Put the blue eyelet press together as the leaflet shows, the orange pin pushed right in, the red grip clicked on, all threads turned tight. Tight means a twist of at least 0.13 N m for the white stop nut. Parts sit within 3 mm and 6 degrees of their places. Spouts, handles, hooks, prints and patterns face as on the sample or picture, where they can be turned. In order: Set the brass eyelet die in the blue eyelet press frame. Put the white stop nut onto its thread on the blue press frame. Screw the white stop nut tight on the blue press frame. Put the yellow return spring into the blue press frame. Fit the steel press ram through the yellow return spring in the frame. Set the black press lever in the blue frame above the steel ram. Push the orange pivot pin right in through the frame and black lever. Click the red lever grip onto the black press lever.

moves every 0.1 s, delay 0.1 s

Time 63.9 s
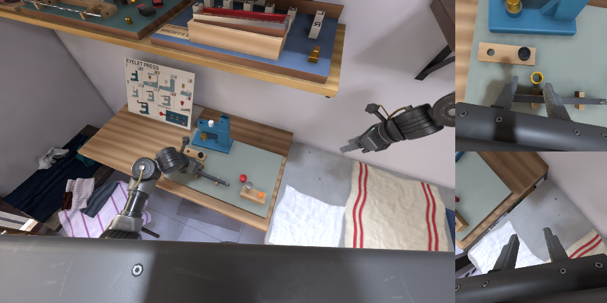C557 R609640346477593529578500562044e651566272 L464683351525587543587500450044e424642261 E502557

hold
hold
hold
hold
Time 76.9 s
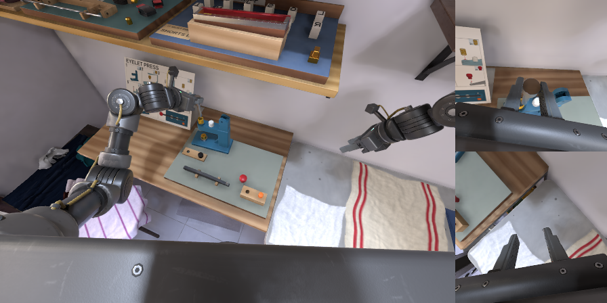C557 R609640346477593529578500562044e651566272 L470625394545558568583499445027e417621300 E502557

L500504499
hold
hold
hold
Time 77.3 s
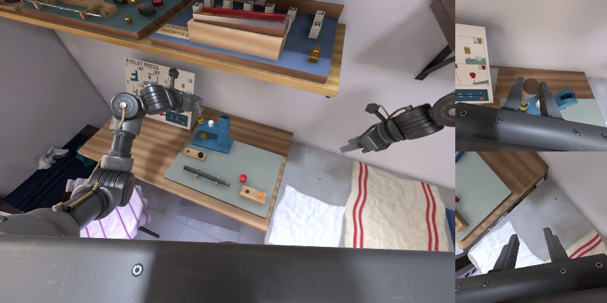C557 R609640346477593529578500562044e651566272 L469627395543558569584501446027e417623299 E502557

L501501499
L501503499
L501505499
L500507499
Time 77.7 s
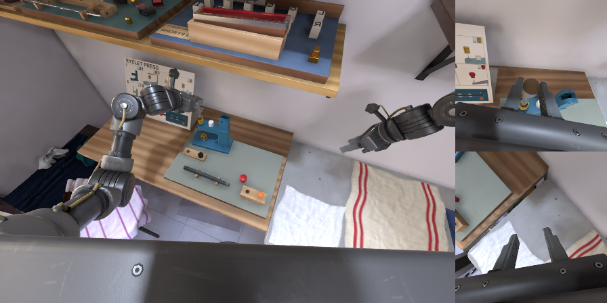C557 R609640346477593529578500562044e651566272 L470627395544558569584501446027e418623298 E502557

L500512499
L500517499
L500520500500500499500
L500520500
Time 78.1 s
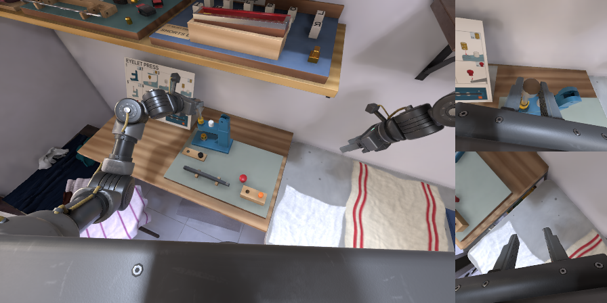C557 R609640346477593529578500562044e651566272 L470632395544558569584501446027e417625296 E502557

L500520499
L500520499
L500520499e502507491
L500520500e503506491
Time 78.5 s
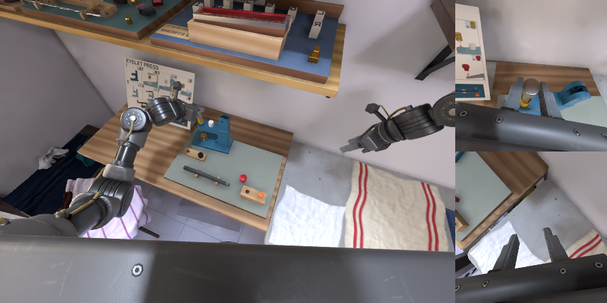C557 R609640346477593529578500562044e651566272 L470640395544558569584500446027e416627293 E502557

L500521499e503506491
L500520500
L500518499
L500514499
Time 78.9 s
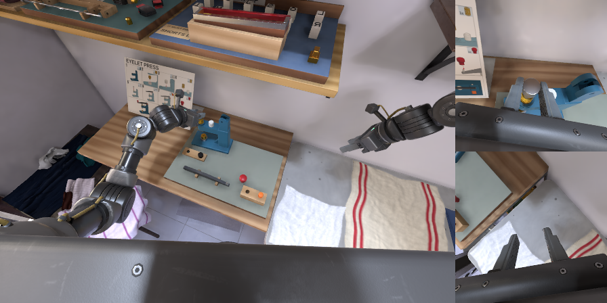C557 R609640346477593529578500562044e651566272 L470648395544558569584500446027e417629290 E502557

hold
L500502500
hold
hold
hold
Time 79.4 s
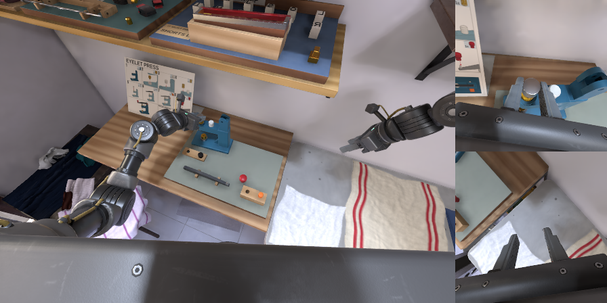C557 R609640346477593529578500562044e651566272 L470651395544558569584500446027e417630289 E502557

L500500500500500500513
hold
hold
hold
L498498497
